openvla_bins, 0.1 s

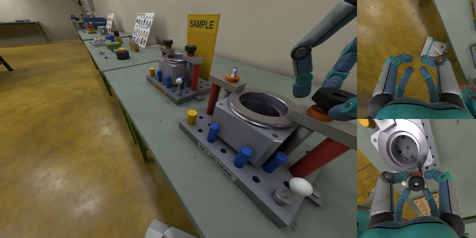R 172 -25 128, 0 75 66, 82 38 -44, 43, tips 0 -28 123, 28 0 123, 0 28 123, -28 0 123. L -349 -240 159, 0 75 66, 72 -46 52, 24, tips 0 19 123, 19 0 123, 0 -19 123, -19 0 124. Base. Camera 1034, 0 -75 -66

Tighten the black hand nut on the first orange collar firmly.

128 128 128 128 124 126 87 128 128 128 128 128 128 128 128 128 128 128 128 128 128 128 128 128 128 50 128 128 128 128 128 128 128 128 128 128 128 128 128 128 128
